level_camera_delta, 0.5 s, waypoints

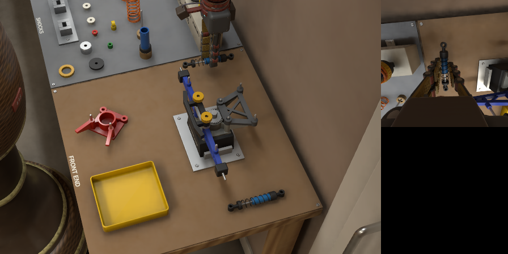R 81 1130 1023, 1 100 -3, 26 -3 -96, 19. Camera 1191, 2 82 58, 100 -2 0

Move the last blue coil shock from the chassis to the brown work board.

R500529505503496501492
